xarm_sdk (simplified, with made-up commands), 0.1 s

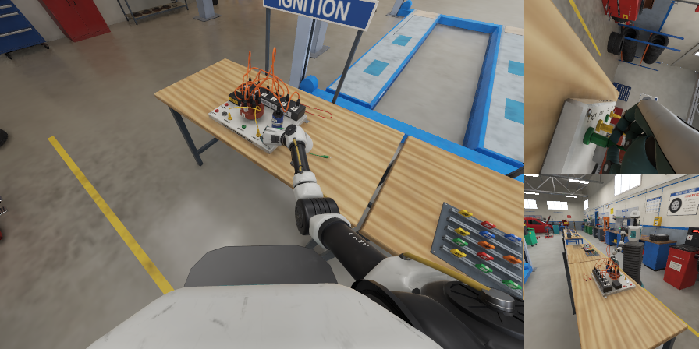R 702 -49 67, 89 7 -46, -7 100 0, 0, tips 16 38 105, 19 54 107, 7 45 62, -10 43 56, -22 42 51. Base. Head -1 55. Camera 70 -2 664, 56 -1 -83, -2 -100 0
arm.set_servo_cartesian([702.3, -49.2, 66.7, 179.5, 62.6, -176.3])
arm.set_gripper_position(0)
arm.move_thumb(15.7, 38.1, 104.7)
arm.move_index(18.9, 53.9, 107.4)
arm.move_middle(6.5, 45.4, 62.4)
arm.move_ring(-9.9, 42.6, 56.0)
arm.move_little(-21.8, 41.8, 50.7)
base.move(0.0, 0.0, 0.0)
head.move(-1.2, 55.1)

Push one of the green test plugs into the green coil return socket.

arm.set_servo_cartesian([697.9, -52.2, 50.0, 180.2, 61.8, -175.5])
arm.set_gripper_position(4)
arm.move_thumb(19.9, 54.3, 94.8)
arm.move_index(23.0, 36.0, 95.5)
arm.move_middle(6.5, 44.6, 62.9)
arm.move_ring(-10.0, 42.8, 56.0)
arm.move_little(-21.4, 41.9, 50.6)
base.move(-0.1, -0.2, 0.0)
